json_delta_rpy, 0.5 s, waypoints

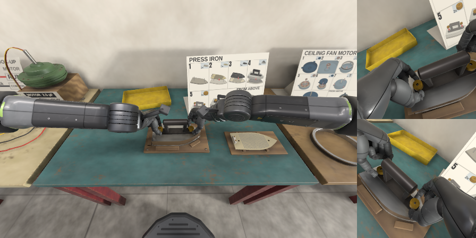R 487 -58 71, -13 27 -96, 92 40 -1, 13, tips 16 29 124, 15 70 126, 7 45 63, -10 43 56, -22 42 51. L 484 80 72, 2 -28 -96, -100 -10 1, 13, tips 14 -29 124, 15 -69 126, 6 -45 63, -10 -43 56, -22 -42 51. Base. Head 0 37. Camera 164 1 479, 68 0 -73, 0 -100 0

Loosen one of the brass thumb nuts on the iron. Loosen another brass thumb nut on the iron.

{"right": {"position": {"x": 0.5, "y": 0.5, "z": 0.8}, "rotation": {"roll": -0.1, "pitch": -0.3, "yaw": -53.7}, "grip": 0.11, "thumb": {"thumb_x": -1.0, "thumb_y": 1.0, "thumb_z": 1.0}, "index": {"index_x": 0.0, "index_y": -3.6, "index_z": 0.1}, "middle": {"middle_x": -1.0, "middle_y": -1.2, "middle_z": 11.7}, "ring": {"ring_x": 0.0, "ring_y": -2.7, "ring_z": 10.2}, "little": {"little_x": 1.0, "little_y": -3.0, "little_z": 9.0}}, "left": {"position": {"x": 2.4, "y": -0.8, "z": 1.1}, "rotation": {"roll": -0.6, "pitch": -0.3, "yaw": -42.7}, "grip": 0.10, "thumb": {"thumb_x": 1.0, "thumb_y": -1.6, "thumb_z": 1.0}, "index": {"index_x": 0.0, "index_y": 2.1, "index_z": 0.2}, "middle": {"middle_x": 0.0, "middle_y": 1.0, "middle_z": 11.5}, "ring": {"ring_x": 0.0, "ring_y": 2.3, "ring_z": 10.3}, "little": {"little_x": 0.9, "little_y": 3.2, "little_z": 8.2}}, "base": {"forward": 0.2, "left": 0.0, "turn_left": 0.0}}
